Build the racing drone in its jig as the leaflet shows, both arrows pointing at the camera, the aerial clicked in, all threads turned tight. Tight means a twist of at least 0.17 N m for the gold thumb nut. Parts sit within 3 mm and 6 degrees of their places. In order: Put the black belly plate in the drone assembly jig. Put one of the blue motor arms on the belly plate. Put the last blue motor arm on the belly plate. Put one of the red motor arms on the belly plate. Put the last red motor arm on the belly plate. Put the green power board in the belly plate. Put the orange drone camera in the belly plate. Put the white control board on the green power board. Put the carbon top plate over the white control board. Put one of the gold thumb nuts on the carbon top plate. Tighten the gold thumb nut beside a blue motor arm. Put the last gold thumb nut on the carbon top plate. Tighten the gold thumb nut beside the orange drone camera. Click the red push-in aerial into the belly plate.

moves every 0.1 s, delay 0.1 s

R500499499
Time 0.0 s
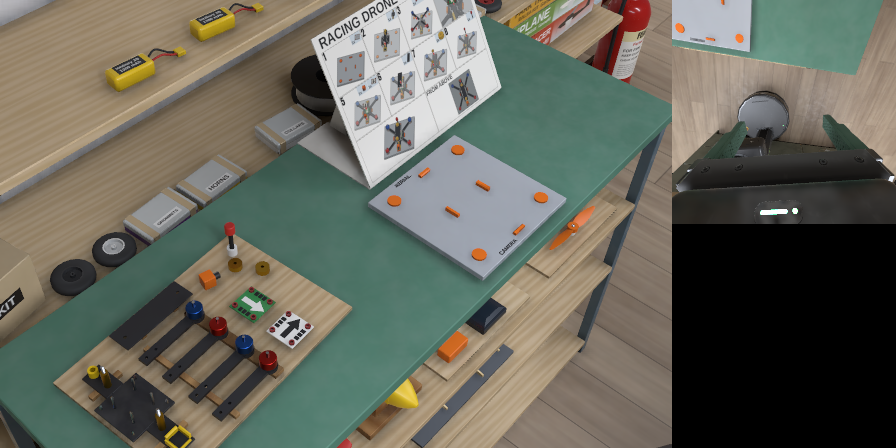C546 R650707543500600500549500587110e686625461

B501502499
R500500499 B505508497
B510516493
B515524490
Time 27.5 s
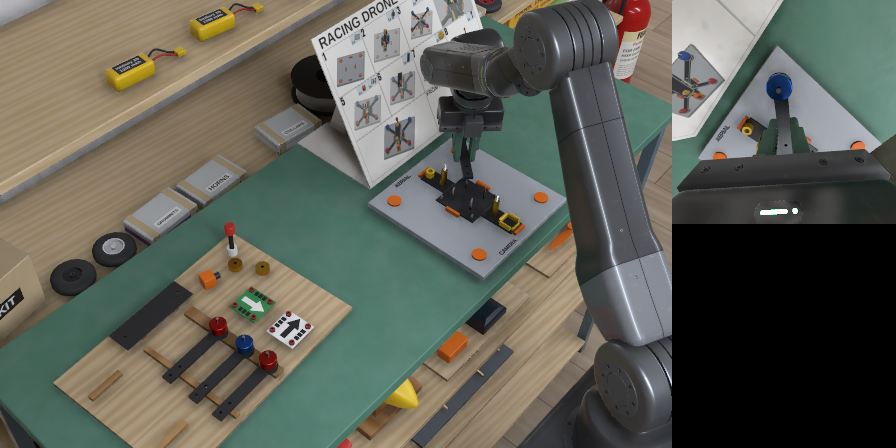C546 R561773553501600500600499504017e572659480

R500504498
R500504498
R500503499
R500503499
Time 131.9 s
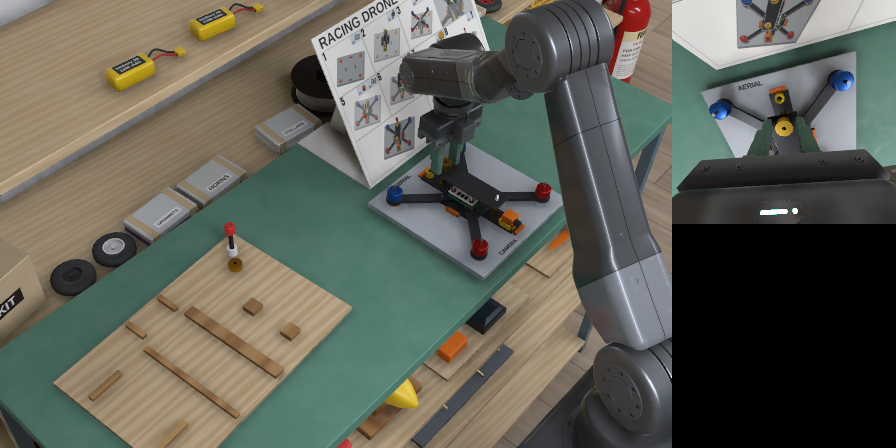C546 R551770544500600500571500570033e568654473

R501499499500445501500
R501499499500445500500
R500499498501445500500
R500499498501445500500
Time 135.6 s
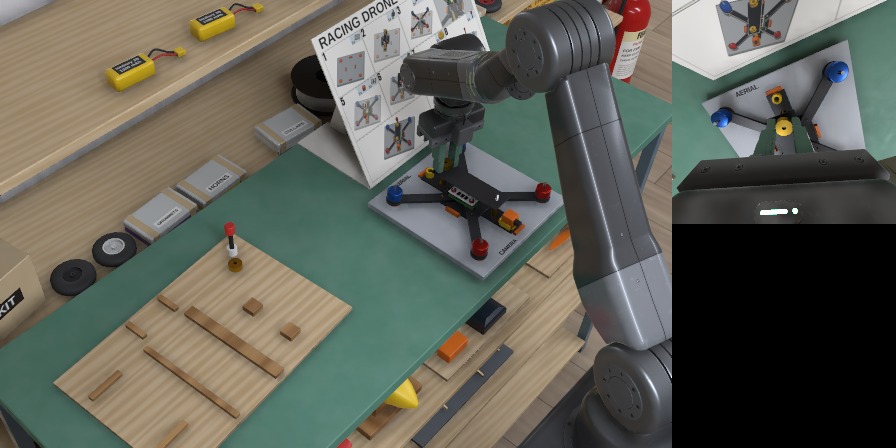C546 R551770544500600500591500541022e568653473

R500500499500555500500
R500500499500555500500
R500500499500555500500
R500500499500555500500
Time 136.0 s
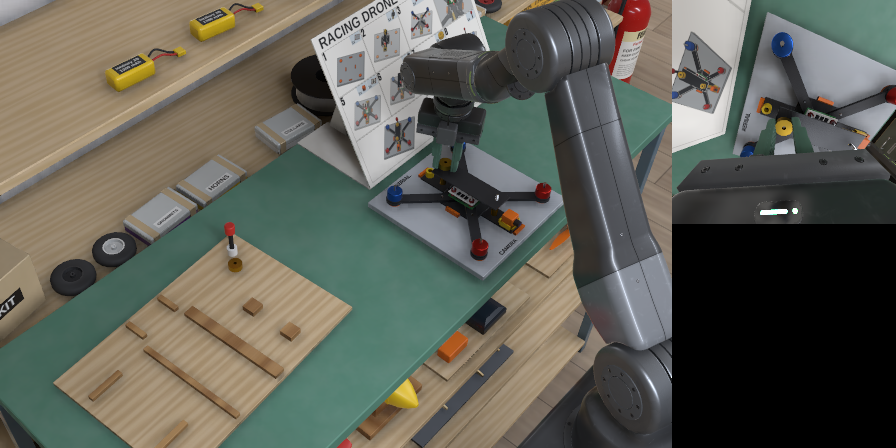C546 R551770544500600499592500460022e568654473

R500500499500556500500
R500500499500556500500
R500500499500555500500
R500500499500555500500
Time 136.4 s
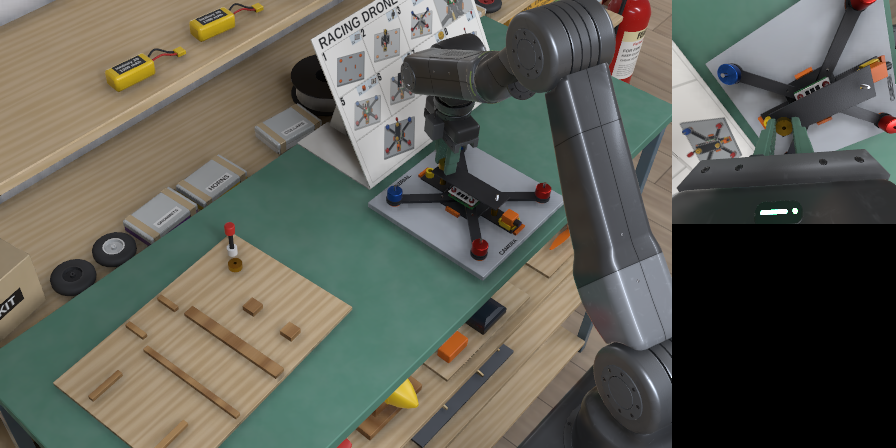C546 R551770544500600500532500405022e568654473

R500500499500555500500
R500500499500551500500
R500500499500542500500
R500500499500528500511
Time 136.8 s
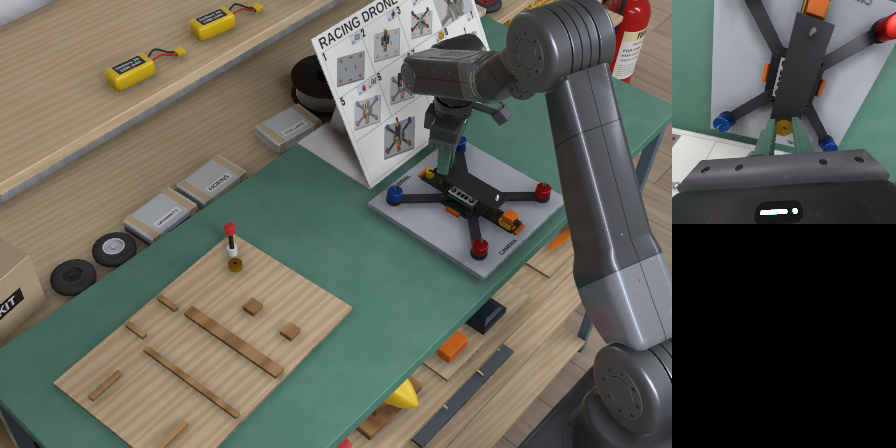C546 R551770544500600500454500411022e569653473

R500500499500512500500
R500500499500503500500
hold
hold
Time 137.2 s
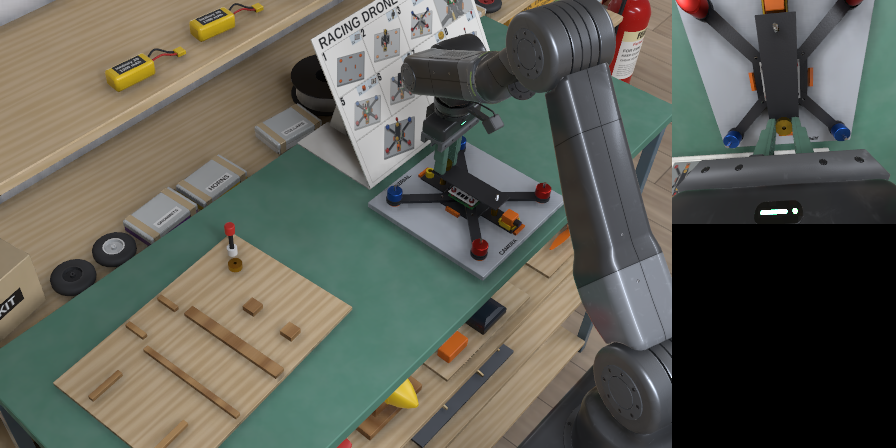C546 R551770544500600500433500426022e569653473

hold
R500499499500492500500
R500499499500479500500
R500499499500465500500
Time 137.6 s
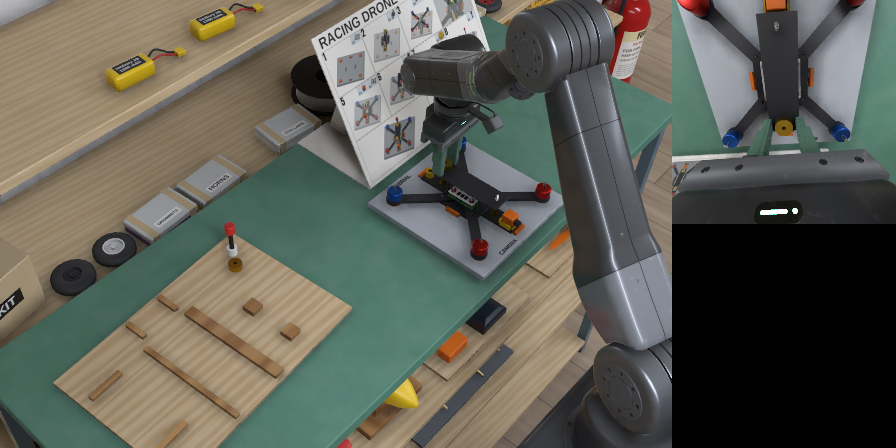C546 R551770544500600500436500423033e568654473

R500499499500453500500
R500499499500447500500
R500499499500445500500
R500499498500445500500
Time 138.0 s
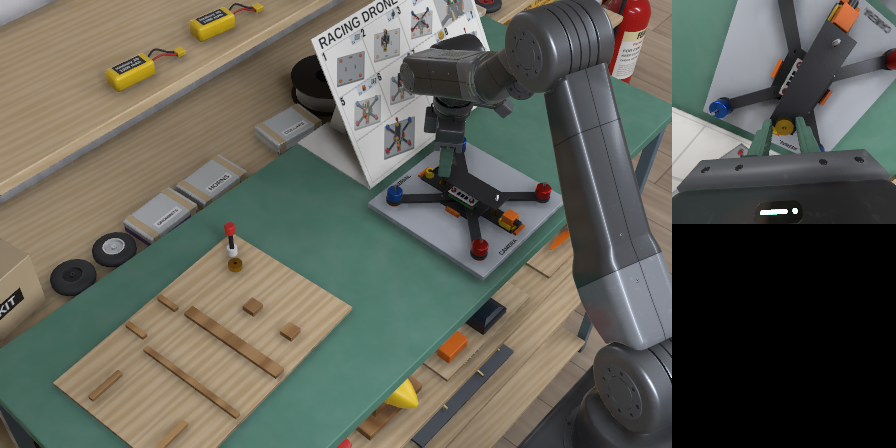C546 R551770544500600500496500400033e568654473

R500499498500445500500
R501499499500444500500
R501499499500444500500
R500499499500445500500
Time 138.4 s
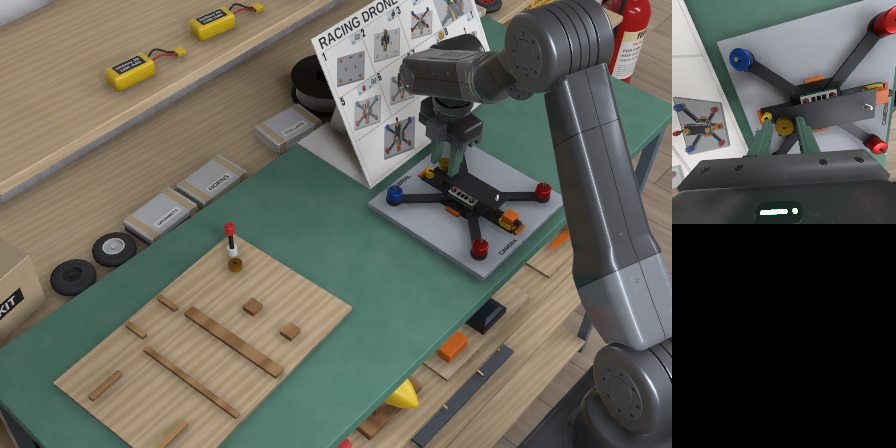C546 R551770544500600500571500430033e568654473

R500499499500445500500
R500499499500445500500
R500499499500445500500
R500499499500445500500
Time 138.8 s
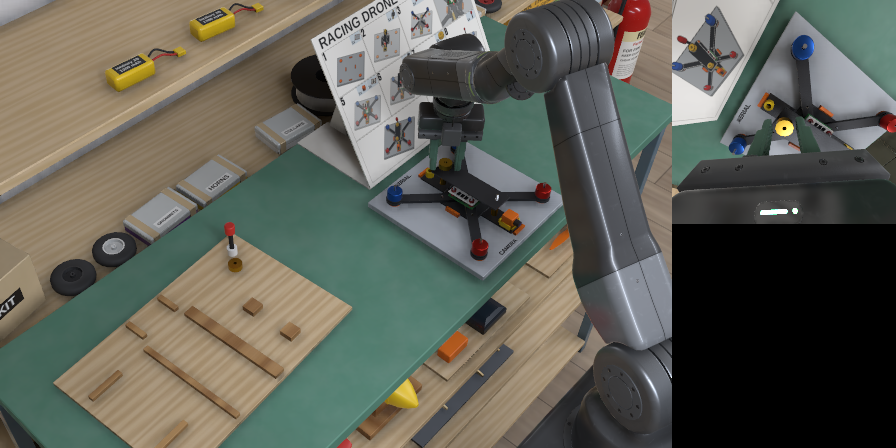C546 R551770544500600500600500505033e568654473

R500499499500444500500
R501499499500444500500
R501499499500445500500
R500499498500445500500
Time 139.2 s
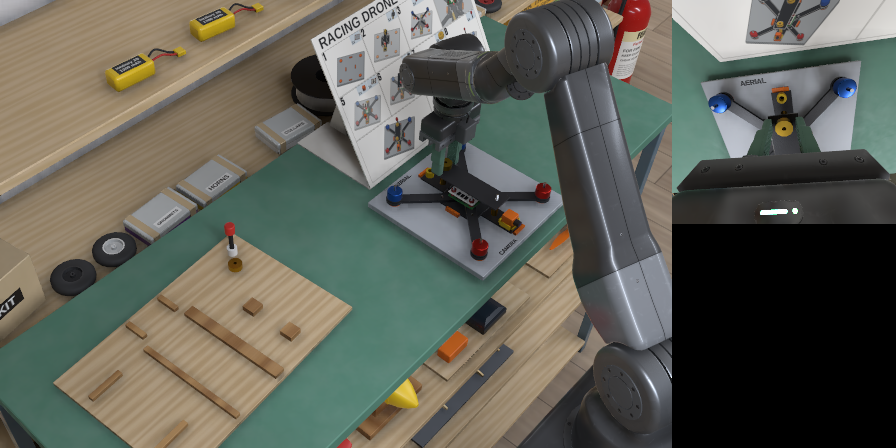C546 R551770544500600500563500578033e568654473

R500499498500445500500
R500500499500445500500
R500500499500445500500
R500499499500445500500
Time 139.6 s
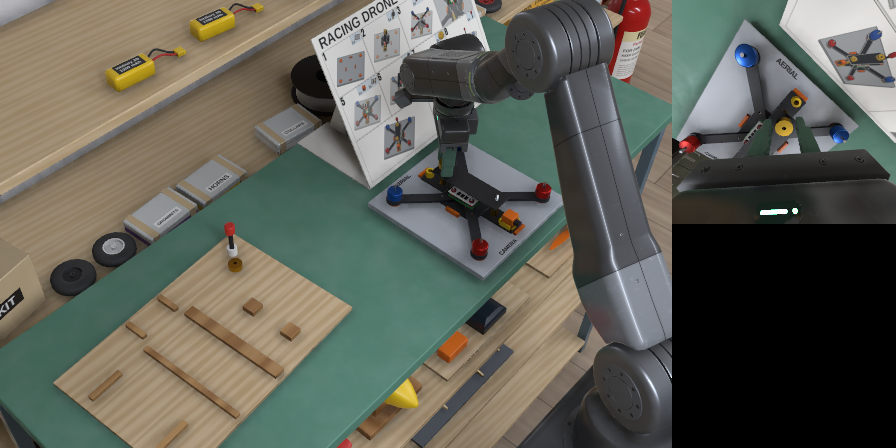C546 R551770544500600500485500599033e568654473

R500499499500444500500
R500499499500444501500
R500499499500445501500
R501499499501450500500
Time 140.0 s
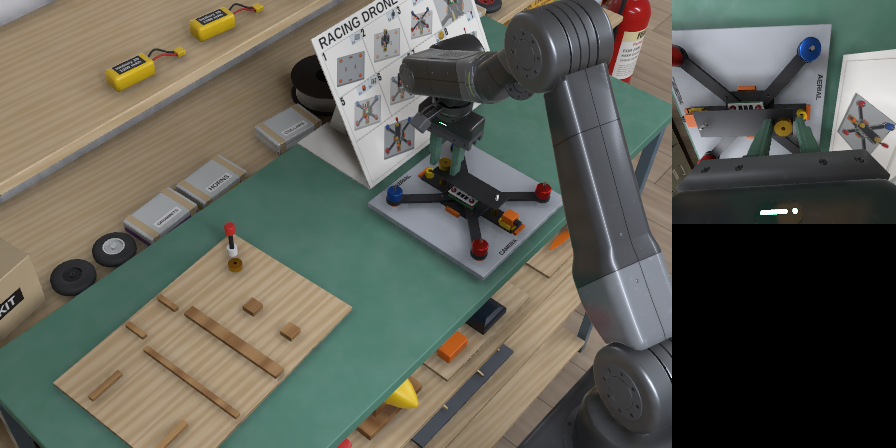C546 R551770544500600499417500555033e568654473

R500499499501459500500
R500499498500472500500
R500499499500487500500
hold
